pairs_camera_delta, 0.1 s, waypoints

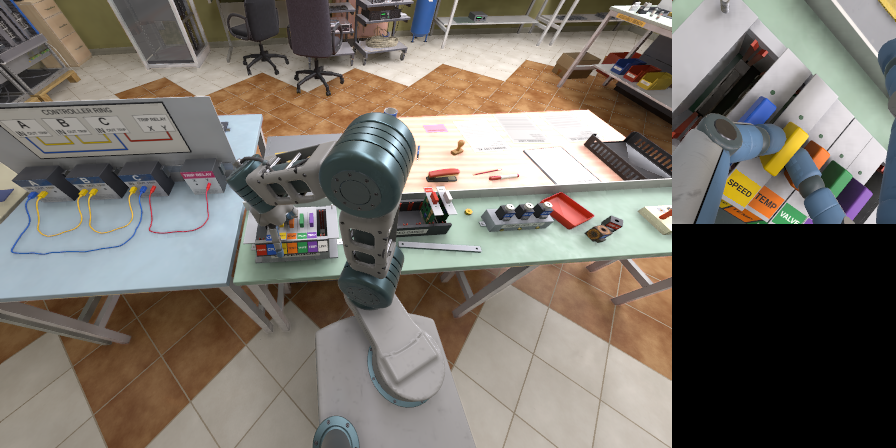R -170 -17 727, 0 26 96, 100 -6 2, 7, tips 0 -12 157, 97 0 155, 0 14 157, -109 0 150. Base. Camera 738, 0 -59 -81

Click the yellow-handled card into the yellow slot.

position x=+0 y=-9 z=-11 rotation rx=-0.1 ry=-0.5 rz=-0.8 grip=+7 thumb thumb_x=+0 thumb_y=-3 thumb_z=+0 index index_x=+0 index_y=+0 index_z=+0 middle middle_x=+0 middle_y=+3 middle_z=+0 ring ring_x=+0 ring_y=+0 ring_z=+0 | base forward=+0 left=+0 turn_left=+0.0
